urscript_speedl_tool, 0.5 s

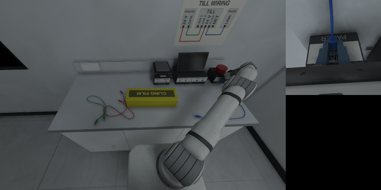R 685 622 685, -2 89 46, -100 0 -4, 15. Base. Head -1 50. Camera 1467, 0 77 64, 100 0 0

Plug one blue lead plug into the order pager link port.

speedl(in_tool([0.005, 0.000, 0.000, -0.01, 0.02, 0.00]), a=5)
rq_move(237)
set_base([0.000, 0.000, 0.000])
set_head([0.00, 0.00])
